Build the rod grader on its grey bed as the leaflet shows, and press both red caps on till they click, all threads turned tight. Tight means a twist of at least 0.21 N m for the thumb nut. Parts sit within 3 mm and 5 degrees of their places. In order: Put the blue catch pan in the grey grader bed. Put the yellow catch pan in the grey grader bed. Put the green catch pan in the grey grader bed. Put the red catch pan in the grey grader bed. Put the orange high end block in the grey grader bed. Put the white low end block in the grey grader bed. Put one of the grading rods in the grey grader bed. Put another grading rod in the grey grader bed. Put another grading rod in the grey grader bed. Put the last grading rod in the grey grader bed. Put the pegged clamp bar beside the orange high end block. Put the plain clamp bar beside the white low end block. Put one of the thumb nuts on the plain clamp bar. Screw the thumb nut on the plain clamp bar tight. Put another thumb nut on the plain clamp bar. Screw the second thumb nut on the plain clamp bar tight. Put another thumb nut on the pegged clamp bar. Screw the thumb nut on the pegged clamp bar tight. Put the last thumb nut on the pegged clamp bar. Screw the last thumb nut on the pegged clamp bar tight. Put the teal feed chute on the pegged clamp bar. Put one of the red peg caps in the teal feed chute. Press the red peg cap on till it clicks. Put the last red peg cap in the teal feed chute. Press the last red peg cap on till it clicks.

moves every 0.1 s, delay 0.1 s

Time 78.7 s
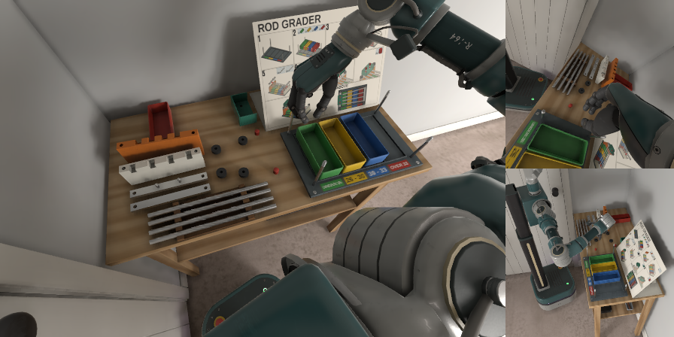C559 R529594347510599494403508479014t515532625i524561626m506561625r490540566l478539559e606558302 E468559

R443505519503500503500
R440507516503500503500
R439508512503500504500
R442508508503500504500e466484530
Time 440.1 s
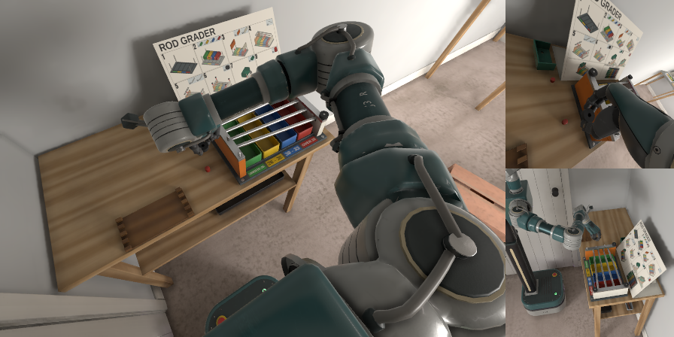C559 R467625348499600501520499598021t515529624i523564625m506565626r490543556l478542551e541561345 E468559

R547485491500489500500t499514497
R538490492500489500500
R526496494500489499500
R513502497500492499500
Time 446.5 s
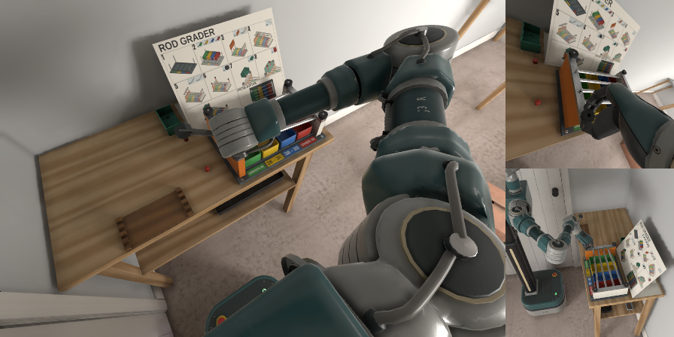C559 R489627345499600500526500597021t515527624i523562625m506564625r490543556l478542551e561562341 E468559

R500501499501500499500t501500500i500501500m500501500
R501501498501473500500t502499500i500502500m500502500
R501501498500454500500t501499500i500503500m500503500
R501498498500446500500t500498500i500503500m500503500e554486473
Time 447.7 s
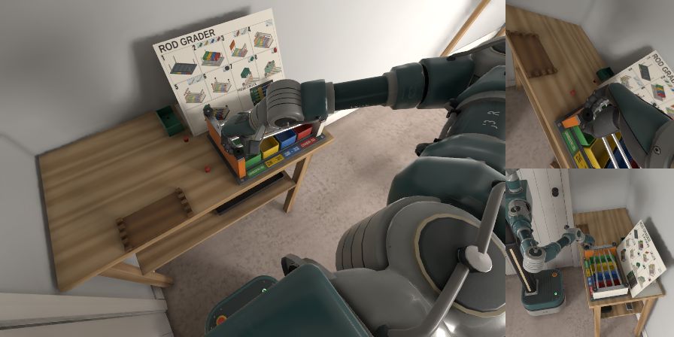C559 R489627344500600500410500543024t516528624i524567625m506566625r490540565l479539559e590555323 E468559

Rt501519494
Ri498490497r500500497l501501497
R499499499500507500500t501518494i498489497m500492497r500500497
R499499499500523500500l500500498
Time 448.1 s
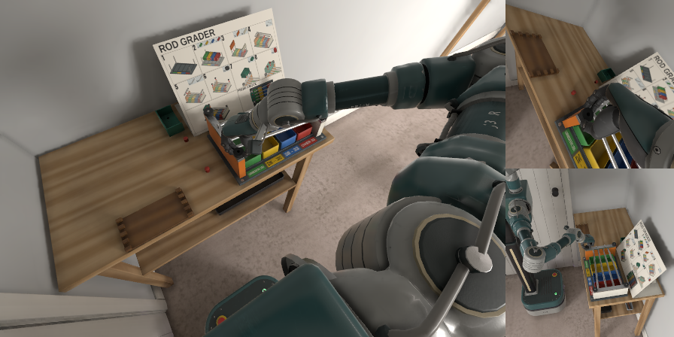C559 R490627344500600500410500543021t515529624i524566625m506565625r491540562l479540555e590555323 E468559

R499499499501535500500r500500497l500500498
R499499499501542500500
R499499499500547500500r499501497l500501498
R499499500500550500500e459504528
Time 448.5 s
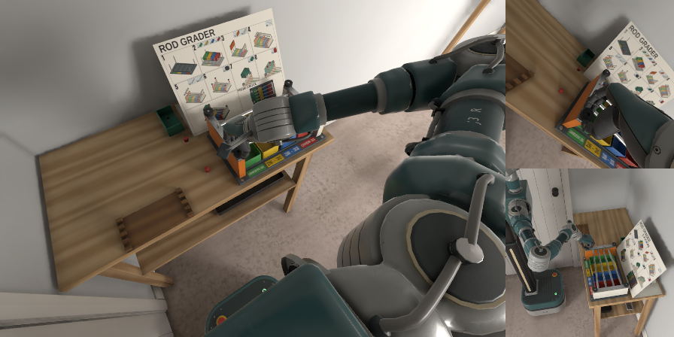C559 R489627344500600500445500583021t514529624i524566625m506565624r491540559l479540553e586557327 E468559

R499499500501551500500
R499499501501551499500t504519494m500493498r500501499l500501499
R499499501500549499500t503517495i499492497m500494498
R499499500500530499500t502508498i500497499m500498499
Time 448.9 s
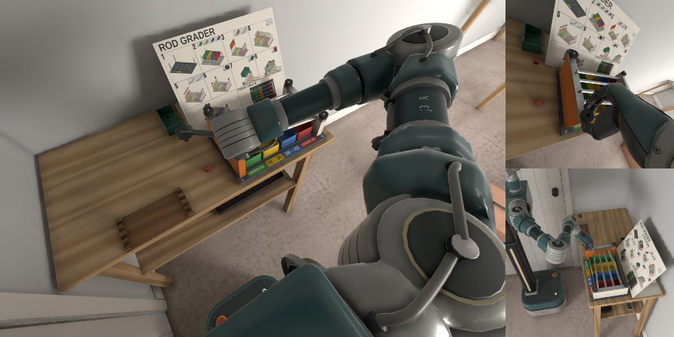C559 R489626344499600501516499599021t513528624i523564625m506564625r490541557l478541552e567559338 E468559

R499499500500504499500t501500500i500501500m500501500r500499500l500499501
R500499499500477500500t502499500i500502501m500501500
R500499499500457500500i500503500m500502500
R501500498500447499500t501499500i500503500m500503500
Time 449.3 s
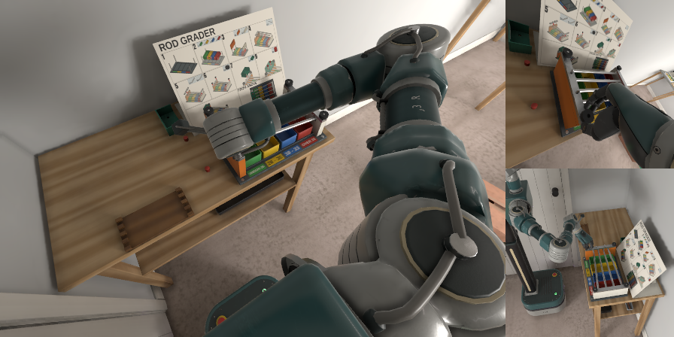C559 R489626344499600501500499600026t514525624i523566625m506565625r490541557l478540552e569559337 E468559

R501500497500444499500t499498500i500505500m500504500e554489469
R501499498500448500500
R500499498499453500500m500502500r500500501l501500501
R500499498499458501500t501505500i500495500m500497501r500500509l501499507e524493481
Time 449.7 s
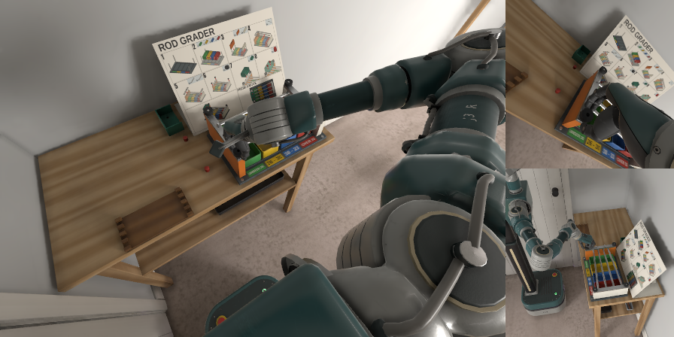C559 R489626344501600501431500573032t514523624i523570625m506569625r490541557l478540552e586556326 E468559

R499499499500466501500m500492501
R499499499500476501500t501505500m500496500r500500507
R500500499500488501500t501500500i500495500m500494500
R500499499500496501500t501505499i500497499m500497499
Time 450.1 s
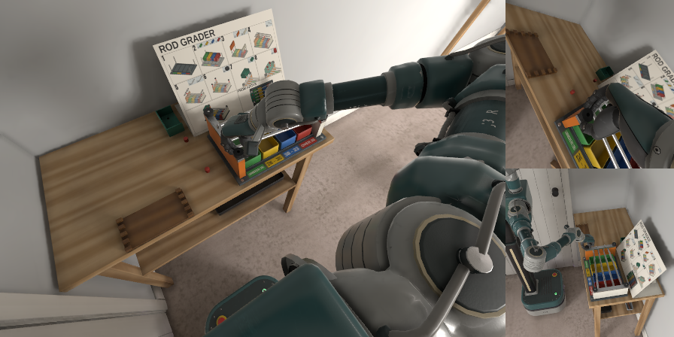C559 R489627344501600501410500543024t515526625i524566626m506565626r490540566l479539559e590555323 E468559

Rt501513497i499494498m500494498r500500497l500500498
Rt501521494i499491497m500492496
Rm500491496l501500497
Rt501520494i499489497m500490496r500500497
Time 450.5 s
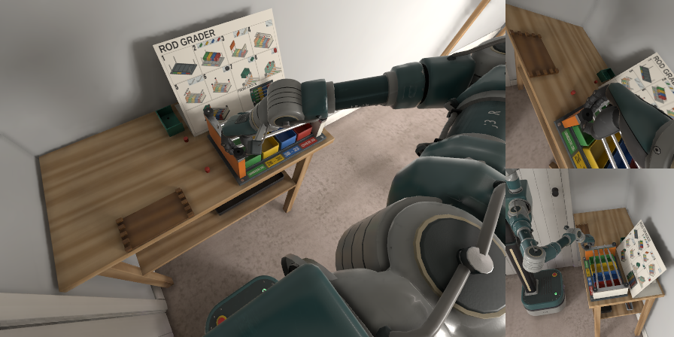C559 R490627344500600501409500542021t515528624i524565625m506564625r490540563l479539557e590555323 E468559

R499499498i498489497l501501498
Rr500500497l500500498
R499499497t502520494r500500497l500500498
hold
Rr500501497l500501498
hold
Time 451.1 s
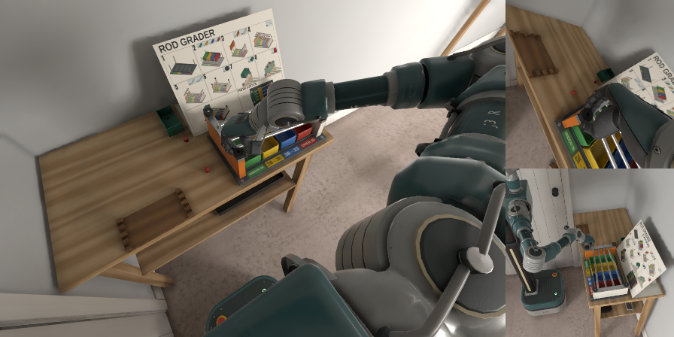C559 R489627344500600501409500542021t514528624i524565625m506563625r490540559l479540554e590555323 E468559

R499499497500511500500
R499500497500527500500r499501499l500501498
R499500498500538500500
R498500498500544500500
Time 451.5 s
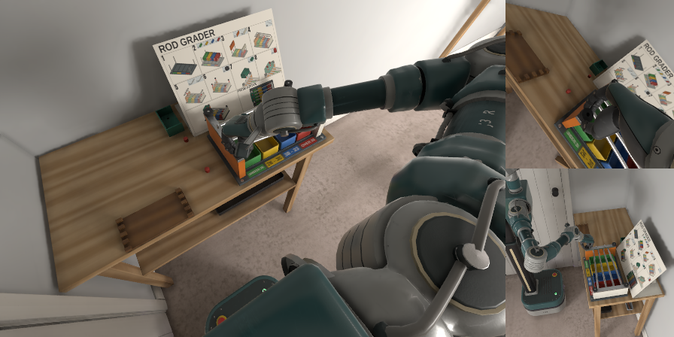C559 R489627344500600501423500564021t513528624i524564625m506564626r490541557l478541552e589556324 E468559

R498500498500549500500t504520494r500501499
R498500499501551500500e456504530
R498500499501551500500
R498499500501551499500
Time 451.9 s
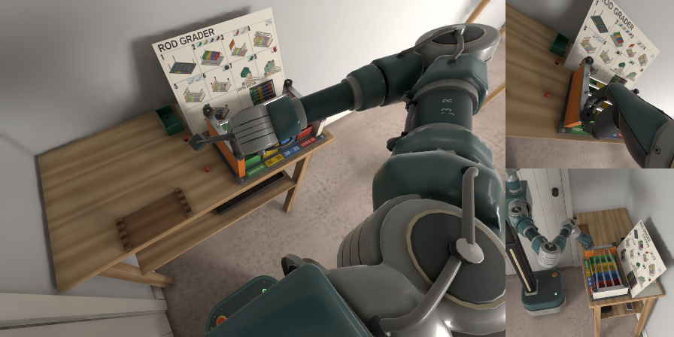C559 R489626344499600501484499599021t513528624i524564625m506563625r490542556l478541551e575557334 E468559

R498499500500545499500t503514496i499493498m500493497
Rt501504499i500498499m500498499
R499499500501496500500t501500500i500501500m500501500
R499500499501470500500t501499500i500502500m500501500
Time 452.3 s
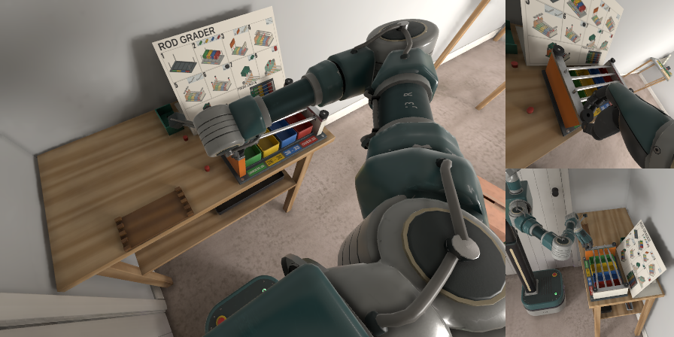C559 R489626344500600500531500595022t512527624i524564625m506564625r490542556l478541551e559559341 E468559

R499500498500453500500t501499500i500503500m500502500
R500499498500446500500t500498500i500503500m500502500
R500499498500445500500t500495500i500505500m500507500r500499502l500499501e553492468
R500499498500450500500t501496500r500499504l500499503
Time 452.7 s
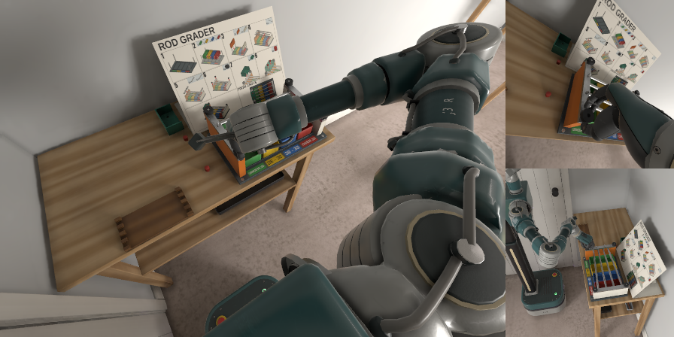C559 R489626344500600500464500593028t513524624i524567625m506567626r490542556l478541551e575557334 E468559

R500499498500455501500t502498500i500503500m500504500l501497504
R500499499500461501500t502507500i500494500m500494500r500499508l501498508
R501499500500470501500t501511500i500490500m500488500
R500499500500481501500t501504499i500499500m500498499
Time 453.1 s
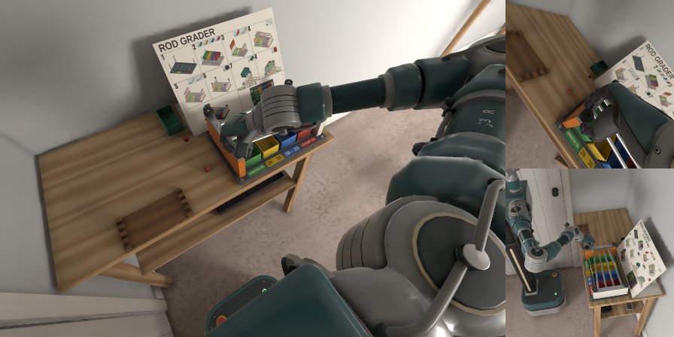C559 R489626344501600501415500553029t515525624i524568625m506569626r490540563l479538557e589556324 E468559

R499499499500491501500t501509498i499497499m500497498r500500499l500501499
Rt501517495i499495498m500495497r500500497l501500497
Rt501520494i499492498m500492497l501500497
Ri499493498r500500497l501501497
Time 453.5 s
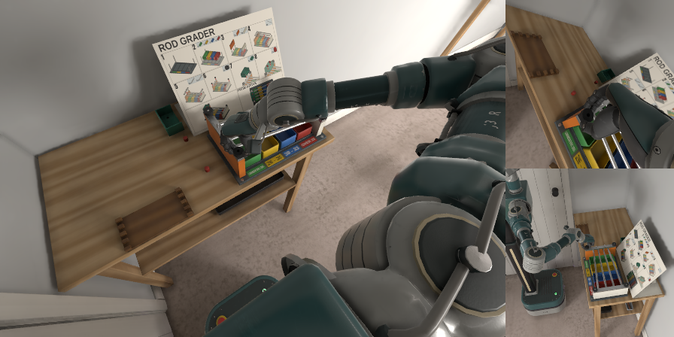C559 R489626344500600501409500542022t516529624i524565625m506566625r490540563l479539557e590555323 E468559

R499500499500509500500t501519494i499492498m499491497r500500497l501500497e499498502
R499500499500524499500l500500498
R499500499500535500500r500500497l500500498
R499500499501543500500m500491497l500501498
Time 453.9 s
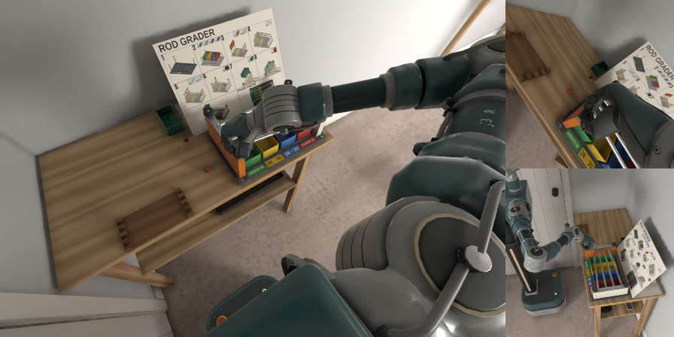C559 R489627344500600500421500562021t516529624i524564625m506565625r490540560l479539554e589555324 E468559

R499500499501548500500
R499500500500551500500r500501498l500501498e456503529
R499500500500551500500
R499500500500551499500
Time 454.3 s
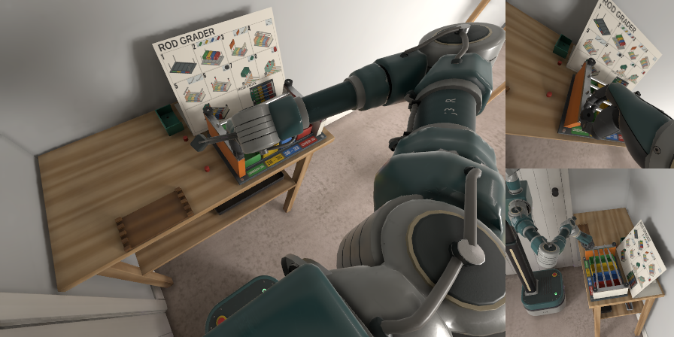C559 R489626344499600500481499598021t515529624i524564625m506565625r490541558l479540552e576556334 E468559

R500500501500548499500t501516495i499494498m500493497r500501499l500501499
R500500500501527499500t501506498i500498499m500497499r499500500l500501500
R500500499501502499500t501500500i500501500m500501500r500500501l500500501
R500500499500475499500t502499500i500502500l500499501
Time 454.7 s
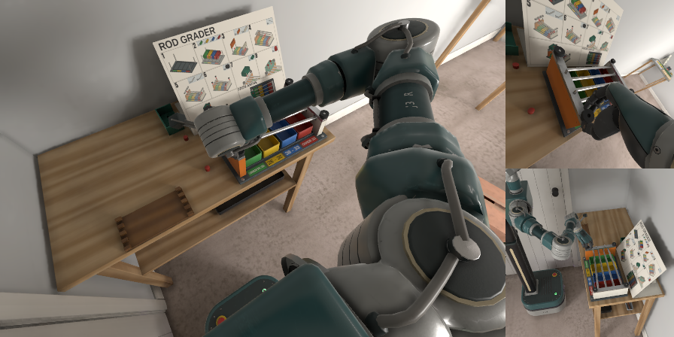C559 R489626344499600502531499595022t514527624i524563624m506565625r490541557l478541551e559559341 E468559

R500500498499455499500t501499500i500503500m500502500
R501500497500446499500t500499500i500503500m500503500
R501499497500445500500t499497500i500505500m500504500e556492468
R501498498500449500500
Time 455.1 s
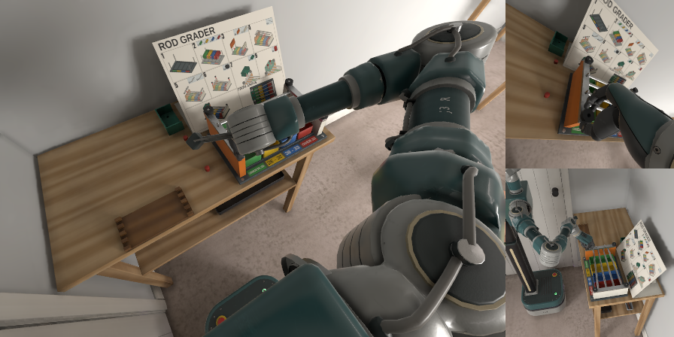C559 R489626344500600501468500595027t516525624i524566625m506568625r490541558l478540552e574557335 E468559

R500499498500453500500m500502500r500499501l501500501
R500500499500459501500t500505500i500497501m500496501r500499508l501499507
R500499499500467501500t500506500i500491501m500490501
R500499499500477501500t500505500i500494500m500493500
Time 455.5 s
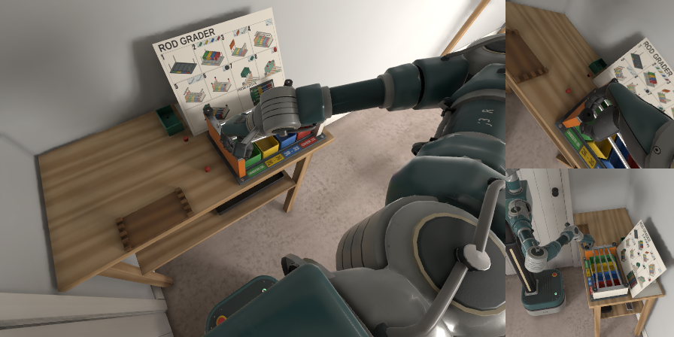C559 R489627344501600501417500556028t515525624i524568625m506568625r491540562l479539556e588555325 E468559

R499499499500489501500t500505499i499499499m500499499
Rt500513497i499497498m500497497r500501498l500500498e502494498
Rt501521493i499493497m500494496r500500497
Rt501519494
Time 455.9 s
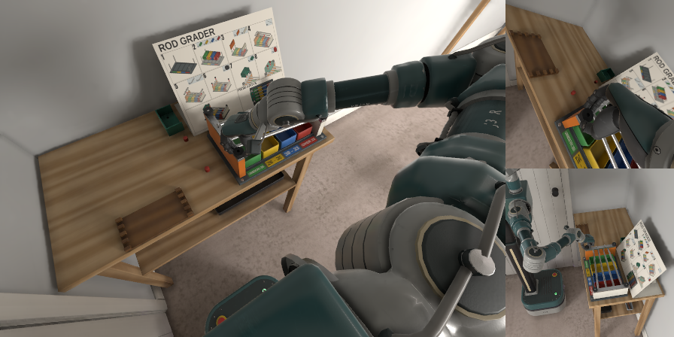C559 R489626344500600501410500543023t516528624i524566625m506565625r490541565l479539558e590555323 E468559

Rt501519494i499490498m500491497r500500497l501501497
R499499498500505500500r500500497
R499499498500520500500
R499500498500533500500i498491497r500500497l500500498
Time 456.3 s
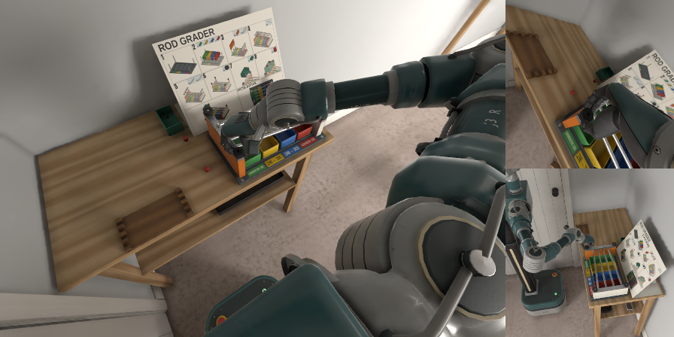C559 R489626344500600500416500554021t514529624i524565625m506565625r491540561l479540555e589555323 E468559

R499500499500542500500
R499500499500548500500
R498500500501550500500t504519494r499501498l500501498e458502529
R498500500501551499500
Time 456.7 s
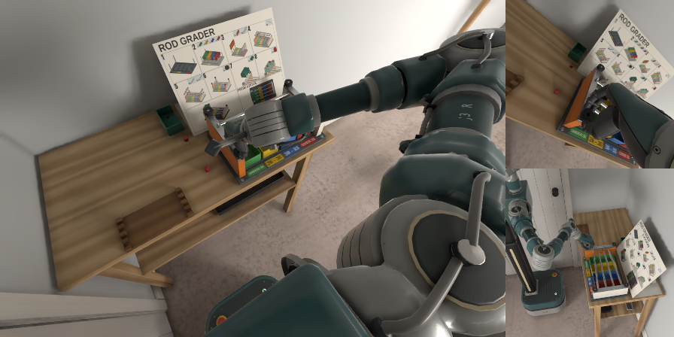C559 R489627344499600500459500591021t513529624i524565625m506565625r491540559l479540553e582557329 E468559

R499500501501551499500
R499500501500550499500t504518495i499493498m500492497r500501499
R499499500500532499500t502508498i500497499m500497499
R499499500501507499500t500501500i500501500m500501500r500500501
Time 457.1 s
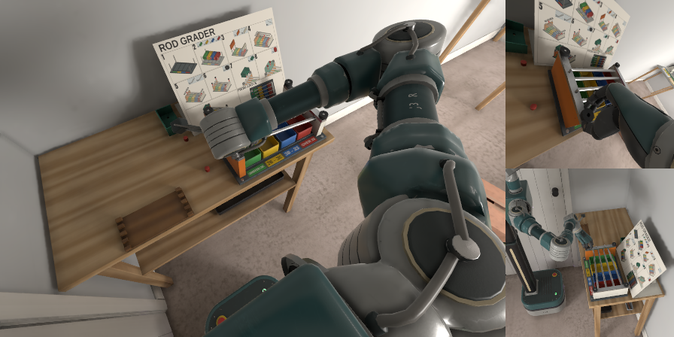C559 R489627344499600501531500595022t512528624i524565625m506565625r490542557l479541552e559560341 E468559

R500500500501480500500t501499500m500501500r500499501
R500500499500459500500t501499500i500502500m500502500
R501500498500447499500t501499500i500503500m500502500
R501499498500444499500t500497500i500505500m500504500
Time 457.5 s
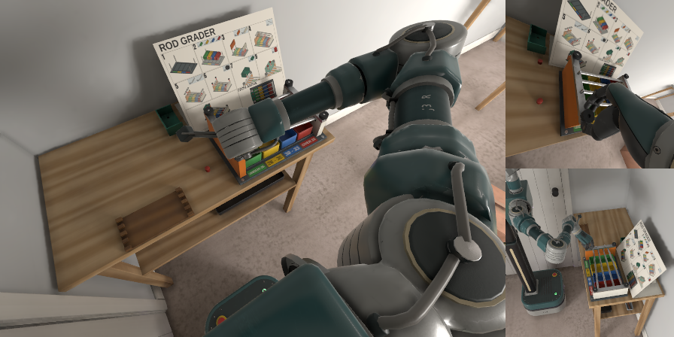C559 R489627344499600501492499600026t514525624i524566625m506567625r490541558l479541552e567558338 E468559

R501499498500448500500i500503500
R501499498500453500500t499498499i500501500
R501499498500457500500t501505500i500498501m500496500r500500508l500498508
R500499499500465501500i500493501m500494500
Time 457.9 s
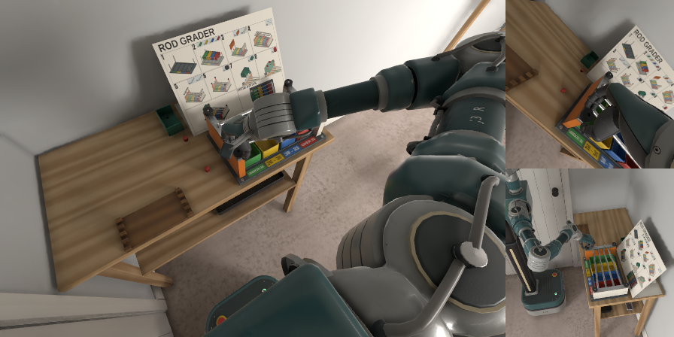C559 R489626344501600501427501568032t513523624i524570625m506570625r490541558l479541552e586556327 E468559

R500499500500475502500t501510500i500491500m500495500r500500507
R500499500500487501500t501499500i500494500m500495500
Rt500504499i500498499m500498499
Rt500512497i499495498m500495498r500500498l501500498
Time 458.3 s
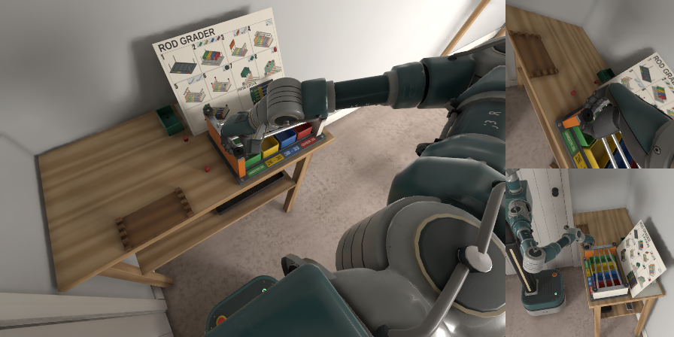C559 R489626344500600501409500542024t516525625i524564626m506565626r490540566l478539560e590555323 E468559

Rt501521494i498492497m500493496r500500497
Rt501521493i498491497m500492496l501500497
Rt500521494i499490497m499491497r500500497l501500497
Ri499489497r500500497
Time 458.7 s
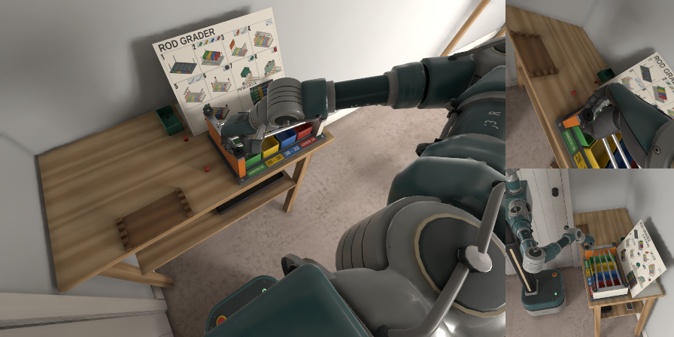C559 R489627344500600500410500543022t516528624i524564625m506565625r490540563l479539557e590555323 E468559

Rt500520494l500500498
Rr500500497l500500498
hold
Rr500501497l500501498
hold
R499500499500510500500
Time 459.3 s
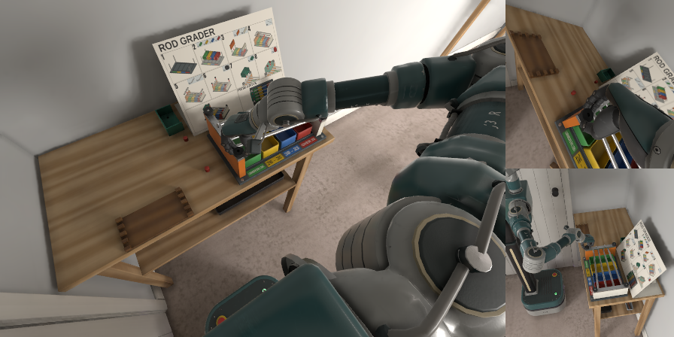C559 R489626344500600501410500543021t516528624i524564625m506564625r490540559l479539553e590555323 E468559

R499501499500525500500r499501498l500501499e494499506
R499500499501536500500
R499500500501544500500
R499501500500548500500i498491497r500501499l500501499e467503525
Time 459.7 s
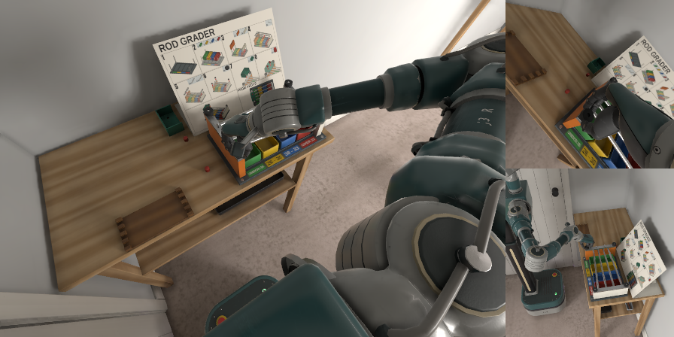C559 R489627344500600501427500569021t514528624i524563625m506565625r490542557l478541552e587556326 E468559

R499501501500550500500
R500500501500551500500
R500500501500551499500
R500500501500547499500t502516495i499494498m500493497
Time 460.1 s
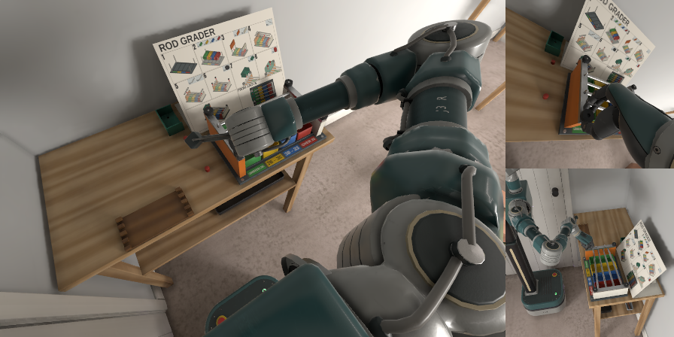C559 R489626345498600501502499600021t513527624i524562625m506564625r490542556l478542551e565559339 E468559

Rt501506499i500498500m500498499
R500500499500499499500t501500500i500501500m500501500
R501500499500472499500t502500500i500502500m500502500
R500501498500453499500t501500500i500503500m500503500e546487482
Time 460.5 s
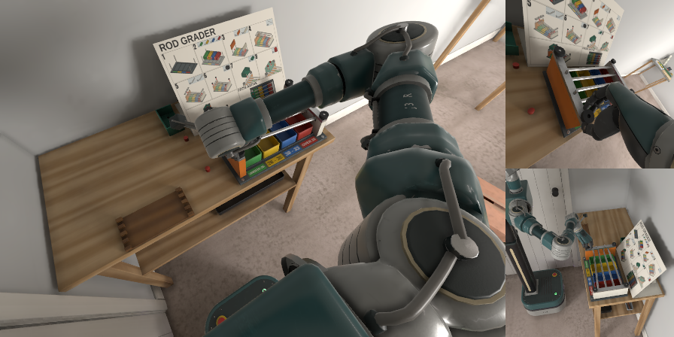C559 R489627345499600501524499597024t513525625i524563625m506565625r490542556l478542551e564559340 E468559

R501500497500445499500t500500499i500504500m500503500
R501499497500444500500t500497499i500507500m500505500r500499502l500499501
R500499497500448501500r500497503
R500499497499453500500t501498500r500498506l501498505
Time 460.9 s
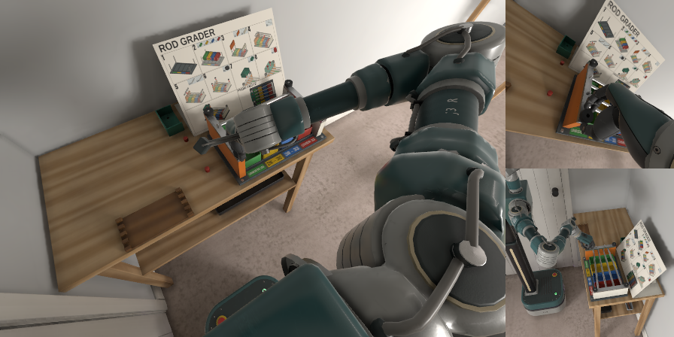C559 R489627345501600501457499590029t514523624i524567625m506568625r490542556l478542551e580556331 E468559

R499499498499460500500t501506500i500494500m501495500r500499509l501498508
R499499499500468502500t501512500i500490500m501490500r500500507
R499498499500478502500t501505500i500499500m500498500
R500498499500489501500t501509498i499498499m500497498r500501498l500501499
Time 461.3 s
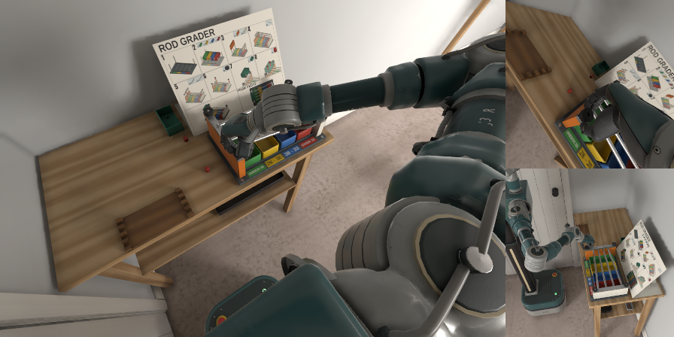C559 R489627344501600501414501551025t515526624i524566625m506566625r490540565l479539559e589555324 E468559

Rt501516495i498494497m499495496r500500497l501500497
Rt500517495i499492498m500493497l501500497
Rt500517495i499491498m500491497r500500497l501501498
R499499499500508500500r500500497l501500498
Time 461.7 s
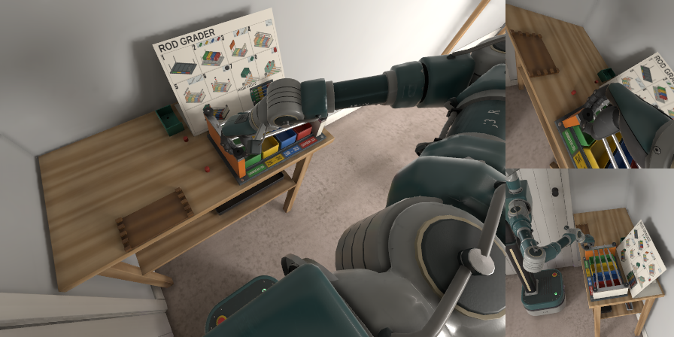C559 R489627344500600501409500542022t516529624i524566625m506566624r490540563l479539557e590555323 E468559

R499499498500523500500t500517495i499491498l500500498
R499499498501534500500t500518495r500500497l500500498
R499500499501542500500l500500498e480502517
R499500499500548500500
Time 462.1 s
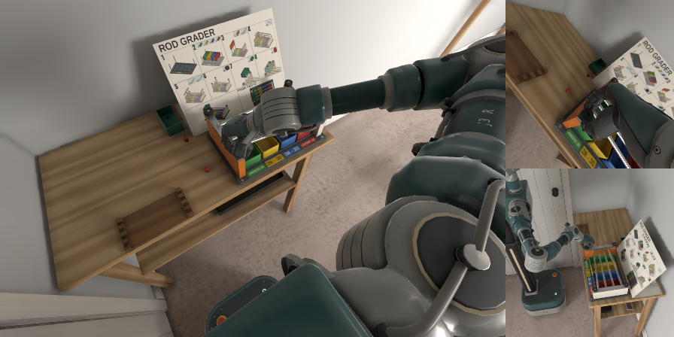C559 R489627344500600501425500566022t514528624i524565625m507565625r490540560l479540554e588556325 E468559

R499500500500550500500t502518495r500501498l500501498
R499500500500550500500e453503528
R499500500501551500500
R499499501501549499500t504516495i499495498m499493497r500501499
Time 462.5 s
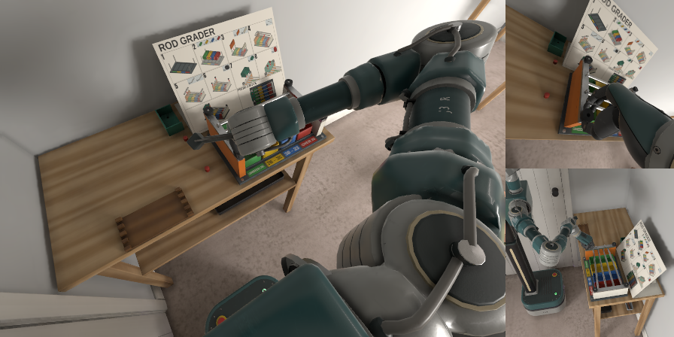C559 R489626344498600501497499600022t513528624i524563625m507565625r490541558l479541552e566557339 E468559

R499499500500530499500t502507498i499498499m500497499
R500499500500505499500t501500500i500501500m500501500r500500501
R500500499500477499500t501499500i500502500r500499501
R500500498500456499500t501499500i500503500m500502500
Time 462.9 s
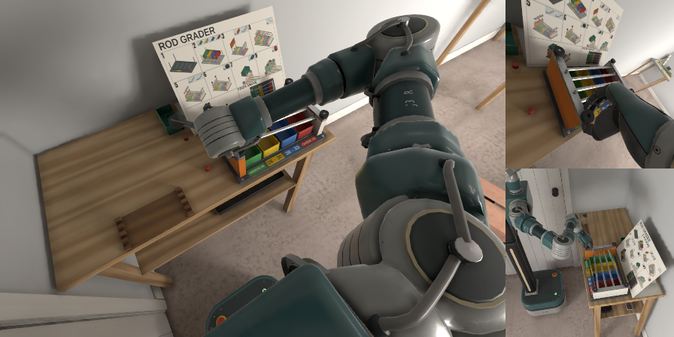C559 R489626345499600502526499597024t512525624i524564625m506566625r490541558l479541552e562557340 E468559

R501500498499447499500t501499500i500503500m500503500
R502500498499444499500t499498500i500505501m500505500e557492468
R501499498500447500500t499498499m500503500
R500499498500452501500t500498500r500500502l500499502
